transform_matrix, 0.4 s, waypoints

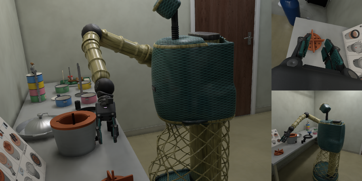R 568 510 174, 13 72 -68, 98 -18 1, 45. Base. Camera 686 1503 639, -23 -93 -27, -96 26 -8
matrix: 0.118 0.984 0.134 0.568 0.670 -0.179 0.721 0.510 0.733 0.005 -0.680 0.174; gripper: 0.045
base: 0.000 0.000 0.000

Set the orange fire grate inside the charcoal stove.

matrix: -0.082 0.991 -0.106 0.575 0.610 0.134 0.781 0.575 0.788 0.000 -0.615 0.105
